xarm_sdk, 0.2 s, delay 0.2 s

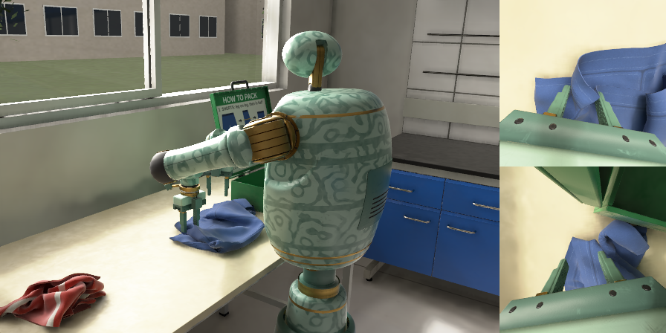R 549 -197 75, -1 0 -100, -89 -46 1, 56. L 477 47 29, 0 0 -100, -9 -100 0, 46. Base. Camera -569 1223 684, 54 -80 -27, -82 -57 3
right.set_servo_cartesian([548.9, -197.3, 74.6, 179.5, 0.2, -62.8])
right.set_gripper_position(433)
left.set_servo_cartesian([477.3, 46.7, 29.5, 179.8, -0.2, -5.4])
left.set_gripper_position(359)
base.move(0.0, 0.0, 0.0)

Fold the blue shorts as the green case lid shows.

right.set_servo_cartesian([548.8, -197.2, 74.6, 179.5, 0.2, -62.8])
left.set_servo_cartesian([477.1, 47.2, 29.2, 180.0, -0.1, -5.4])
left.set_gripper_position(336)
base.move(0.0, 0.1, 0.0)
